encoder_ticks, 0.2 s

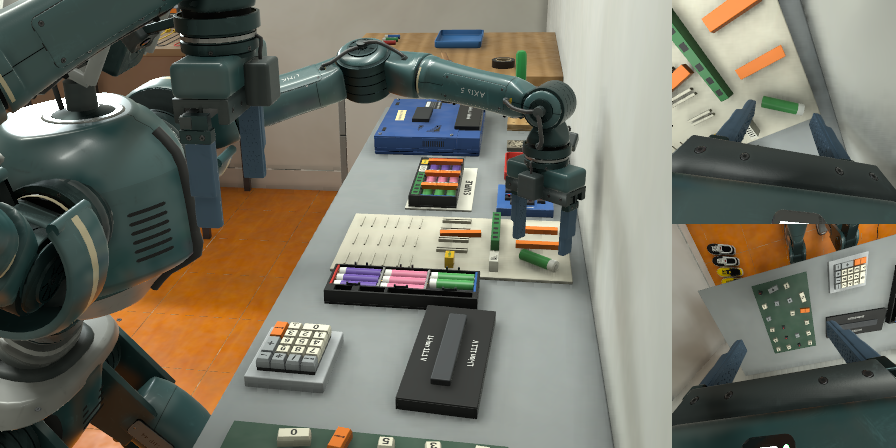R joints 160 52 -117 102 -44 112 -131, 319 -264 327, 0 0 -100, 0 100 0, 110. L joints 106 31 -115 57 -69 84 74, 602 276 53, 0 1 -100, 79 -62 0, 75. Torso joints 264. Base. Camera 564 -907 577, -21 89 -39, 98 22 -4
3868,2636,717,3204,1552,3322,557,110,3255,2396,734,2698,1259,3000,2894,75,264,0,0,2048

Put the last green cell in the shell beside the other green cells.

3868,2636,717,3204,1552,3322,557,110,3252,2398,734,2704,1257,2994,2897,75,264,0,0,2048
